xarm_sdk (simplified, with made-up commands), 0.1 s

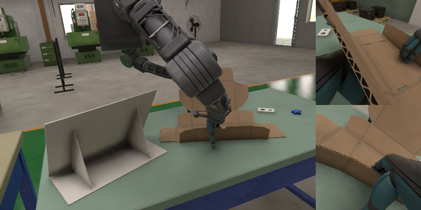R 321 -167 19, 1 -4 -100, 30 95 -3, 96, tips 15 -12 123, 21 106 124, 4 106 125, -13 107 121. L 328 69 51, -26 -49 -83, -93 35 9, 54, tips 15 -12 125, 21 -80 125, 4 -82 125, -12 -82 122. Base. Camera -20 -1008 521, 13 93 -35, 98 -16 -7
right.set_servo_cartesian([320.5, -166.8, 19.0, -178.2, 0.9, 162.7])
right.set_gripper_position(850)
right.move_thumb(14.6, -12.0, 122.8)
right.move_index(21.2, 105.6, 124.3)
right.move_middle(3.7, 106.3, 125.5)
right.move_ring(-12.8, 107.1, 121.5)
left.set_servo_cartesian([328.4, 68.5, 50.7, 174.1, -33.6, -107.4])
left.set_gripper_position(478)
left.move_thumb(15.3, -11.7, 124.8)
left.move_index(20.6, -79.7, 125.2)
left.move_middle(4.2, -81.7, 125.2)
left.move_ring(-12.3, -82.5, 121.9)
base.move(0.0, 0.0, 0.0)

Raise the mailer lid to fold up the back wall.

right.set_servo_cartesian([317.3, -174.9, 6.3, -174.4, 0.4, 162.3])
right.set_gripper_position(779)
right.move_thumb(14.7, -12.0, 122.8)
right.move_index(21.2, 106.0, 124.4)
right.move_middle(1.6, 97.1, 128.3)
right.move_ring(-12.9, 107.0, 121.5)
left.set_servo_cartesian([330.1, 66.9, 52.0, 174.4, -33.4, -107.7])
left.set_gripper_position(511)
left.move_thumb(15.3, -11.6, 124.8)
left.move_index(22.3, -87.4, 125.1)
left.move_middle(4.3, -81.3, 125.3)
left.move_ring(-12.2, -82.3, 121.8)
base.move(-0.1, -0.2, 0.0)
